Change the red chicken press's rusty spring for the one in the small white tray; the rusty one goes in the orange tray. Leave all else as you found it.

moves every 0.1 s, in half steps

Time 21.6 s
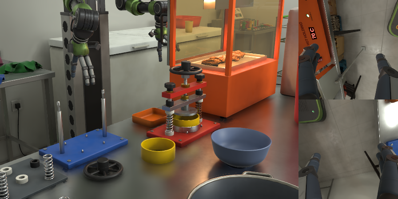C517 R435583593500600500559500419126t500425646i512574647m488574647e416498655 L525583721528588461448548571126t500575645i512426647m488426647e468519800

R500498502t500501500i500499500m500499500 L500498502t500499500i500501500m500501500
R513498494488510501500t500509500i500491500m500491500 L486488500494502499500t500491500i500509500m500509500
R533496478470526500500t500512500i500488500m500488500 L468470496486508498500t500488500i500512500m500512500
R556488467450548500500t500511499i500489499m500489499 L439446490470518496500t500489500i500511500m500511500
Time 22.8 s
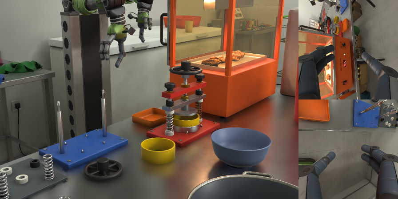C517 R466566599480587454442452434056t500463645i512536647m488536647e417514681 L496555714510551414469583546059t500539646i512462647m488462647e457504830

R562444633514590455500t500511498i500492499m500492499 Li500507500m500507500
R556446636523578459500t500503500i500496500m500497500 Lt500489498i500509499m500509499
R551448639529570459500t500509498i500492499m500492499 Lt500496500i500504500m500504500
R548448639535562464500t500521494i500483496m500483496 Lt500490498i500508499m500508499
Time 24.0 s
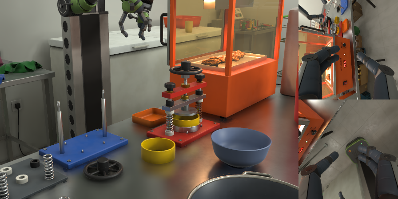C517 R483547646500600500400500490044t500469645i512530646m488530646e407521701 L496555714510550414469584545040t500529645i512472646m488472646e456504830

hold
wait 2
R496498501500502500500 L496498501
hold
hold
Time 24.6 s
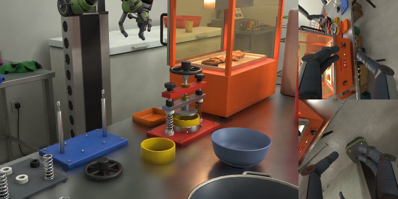C517 R483547646500600500400500490044t500469645i512530646m488530646e407521701 L496555714510550414469584545040t500529645i512472646m488472646e457504831

hold
hold
B503497501
B509491503
B515484505
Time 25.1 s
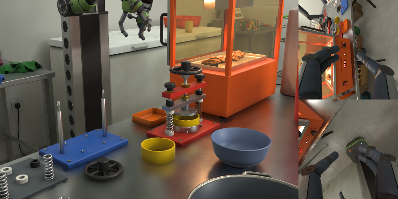C517 R483547646500600500400500491044t500469645i512530646m488530646e407521699 L495555714510550414469584545040t500529645i512472646m488472646e456504829

L497500494500500500500 B521478507
B526472509
B531466511
B536462513
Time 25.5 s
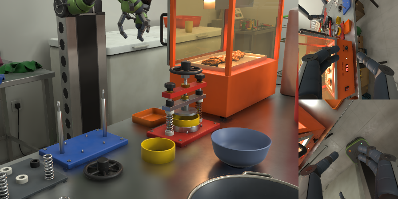C517 R483547631500600500401500488044t500469645i512530646m488530646e406521684 L494555700512550414468584544040t500529645i512472646m488472646e452504815

B540458514
L500500500 B544454515
B546451516
B549449517
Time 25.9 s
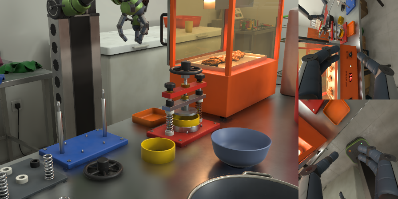C517 R485547609500600500401500484044t500469645i512530646m488530646e405521658 L492555678516550415466584543040t500529645i512472646m488472646e445503791

B550448517
B551446517
B551446518
B551447518
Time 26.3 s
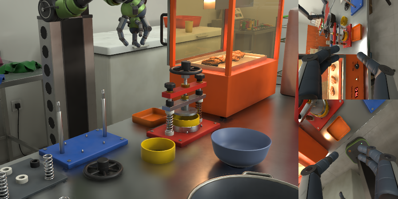C517 R487547581500600500402500479044t500469645i512530646m488530646e405521627 L491555651520550416464584541040t500529645i512472646m488472646e438503761

B549449517
B547451516
B544454515
B541457514
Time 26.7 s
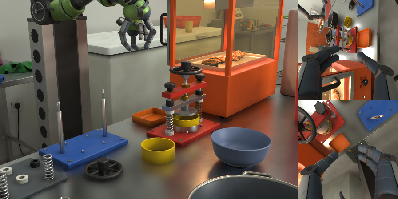C517 R491548556500600500403500474044t500469645i512530646m488530646e407521598 L492555625524550417462584539040t500529645i512472646m488472646e434503734

B536461513
B532466511
B527472509
B522477508
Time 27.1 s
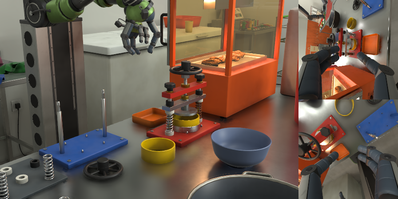C517 R494548538500600500404500471044t500469645i512530646m488530646e409521578 L492555608527550418461584538040t500529645i512472646m488472646e431503715

B516483506
B510489504
hold
hold
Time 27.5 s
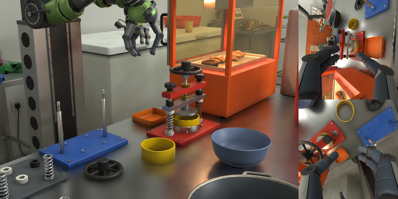C517 R496548532500600500405500470044t500469645i512530646m488530646e410521571 L493555602528550418460584538040t500529645i512472646m488472646e430503708

hold
R522498517
R551500524
R588500541
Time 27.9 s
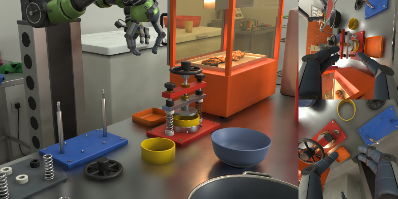C517 R497547535500600500405500470044t500469645i512530646m488530646e412520570 L493555603528550418460584537040t500529645i512472646m488472646e430503708

R612500556
R629498568
R628496572
R609496564
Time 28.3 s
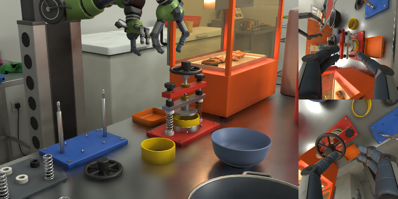C517 R520547545499600500405499470044t500469645i512530646m488530646e426516569 L493555602528550418460584538040t500529645i512472646m488472646e430503708

R581496548
R545498528
hold
hold
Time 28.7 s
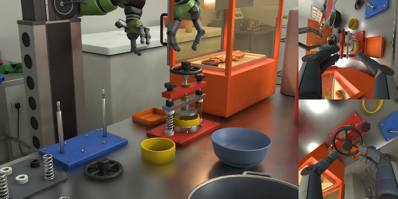C517 R531547552499600500405499470044t500469645i512530646m488530646e434513570 L493555603528550418460584537040t500529645i512472646m488472646e430503708

hold
hold
R498498500
hold
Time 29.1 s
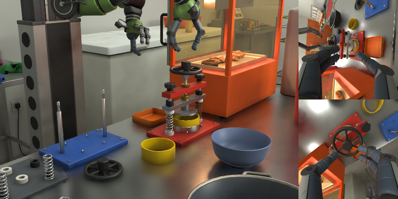C517 R531547552500600500405500470044t500469645i512530646m488530646e433513570 L493555602528550418460584538040t500529645i512472646m488472646e430503708

hold
R498498498
hold
hold
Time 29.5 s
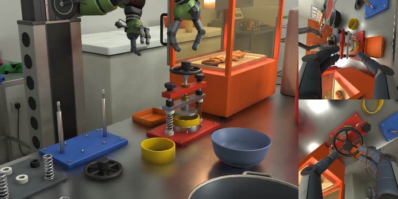C517 R531547551500600500405500470044t500469645i512530646m488530646e434513569 L493555602528550418460584538040t500529645i512472646m488472646e430503708

hold
R500514504500498500500
R500532504
R501548504
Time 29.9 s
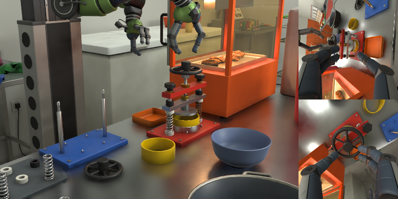C517 R531550552500600500405500469044t500469645i512530646m488530646e433513569 L493555603528550418460584538040t500529645i512472646m488472646e430503708

R500556504
R500554504
R498548502
R498530500
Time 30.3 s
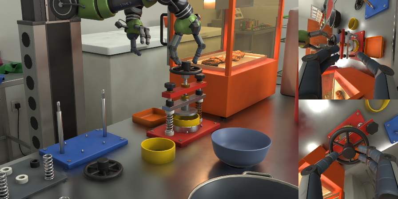C517 R532559552500600500405500469044t500469645i512530646m488530646e432514570 L493555602528550418460584538040t500529645i512472646m488472646e430503708

R496514500
hold
Rt500503500i500497500m500496500
Rt500504500i500496500m500495500
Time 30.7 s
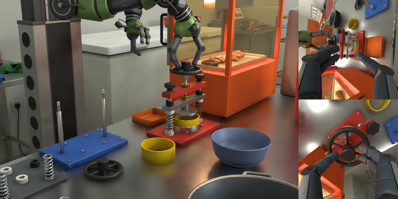C517 R531561552500600500405500469041t500470645i512529646m488528646e432514570 L493555603528550418460584538040t500529645i512472646m488472646e430503708

Rt500504500
Rt500504500i500496500m500495500
Rt500504500i500496500m500495500
Rt500504500
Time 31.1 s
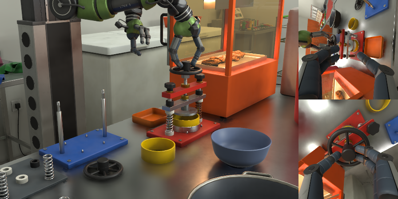C517 R531561552500600500405500469032t500475645i512524646m488523646e432514570 L493555602528550418460584538040t500529645i512472646m488472646e430503708

Rt500504500i500496500m500495500
Rt500504500m500495500
Rt500499500i500496500
Rm500501500
Rt500513496i500492498m500490497
Rt500527489i500481493m500479492
Rt500529486i500479491m500477490
